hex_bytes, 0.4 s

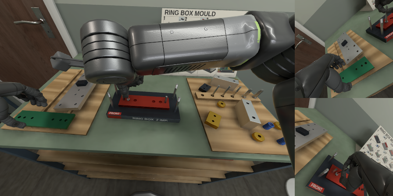R -61 259 272, 1 100 8, 7 -8 99, 0, tips 18 36 106, 19 53 108, 7 45 63, -10 42 56, -22 41 51. L -338 268 183, 1 100 0, -8 1 -100, 60, tips 15 -9 124, 21 -84 125, 4 -84 125, -12 -85 122, -28 -87 109. Base. Head -4 30. Camera 333, 2 73 68, 100 -2 0

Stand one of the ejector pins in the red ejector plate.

8017FD824800800800FE78027F98138008128088008008008008008008008008008008008008008008005FD800800800800800800800800800800800800800800800800800800800800
